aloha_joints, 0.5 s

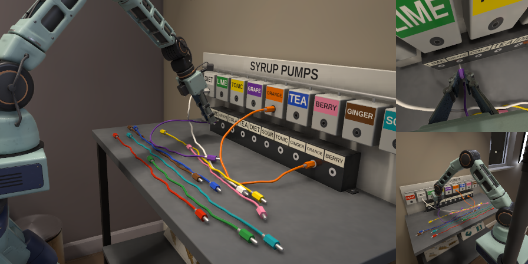R joints -20 36 -2 94 -22 23 38, 673 170 940, 50 0 -86, -1 -100 0, 15. Torso joints 335. Base. Camera 47 -869 1221, 47 84 -27, 88 -48 2
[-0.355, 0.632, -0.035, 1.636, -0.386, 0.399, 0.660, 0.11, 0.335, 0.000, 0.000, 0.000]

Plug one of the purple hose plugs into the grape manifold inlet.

[-0.367, 0.661, -0.053, 1.643, -0.393, 0.362, 0.675, 0.00, 0.335, 0.000, 0.000, 0.000]
